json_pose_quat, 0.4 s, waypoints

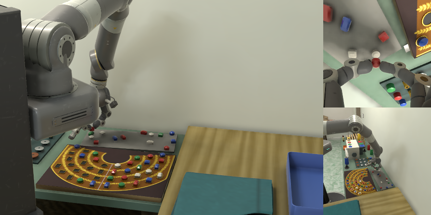R 499 436 54, -11 13 -99, -99 -8 10, 12, tips 0 -21 158, 30 118 162, 0 15 160, -30 119 162. Base. Camera -590 -1088 892, 64 67 -37, 73 -68 2
{"arm": {"position": [0.499, 0.436, 0.054], "rotation": [0.013, -0.730, 0.679, 0.085], "gripper": 0.012, "thumb": [0.000, -0.021, 0.158], "index": [0.030, 0.118, 0.162], "middle": [0.000, 0.015, 0.160], "ring": [-0.030, 0.119, 0.162]}, "base": [0.000, 0.000, 0.000]}

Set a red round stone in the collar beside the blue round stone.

{"arm": {"position": [0.434, 0.371, 0.065], "rotation": [0.009, -0.730, 0.678, 0.087], "gripper": 0.009, "thumb": [0.000, -0.020, 0.157], "index": [0.030, 0.119, 0.162], "middle": [0.000, 0.013, 0.160], "ring": [-0.030, 0.118, 0.162]}}
